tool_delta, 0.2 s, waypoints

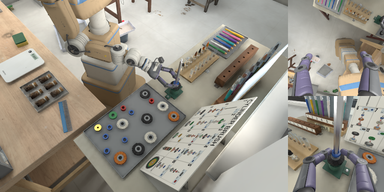R 157 718 558, 87 40 -28, -31 0 -95, 22, tips 0 -19 146, 0 19 146. L 197 325 1037, 0 100 0, -37 0 -93, 126, tips 0 75 146, 0 -74 147. Base. Camera 804, 0 83 55, 100 -1 0

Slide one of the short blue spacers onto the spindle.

R491500504500500500486t500501500i500498500 L500500500 B500500500
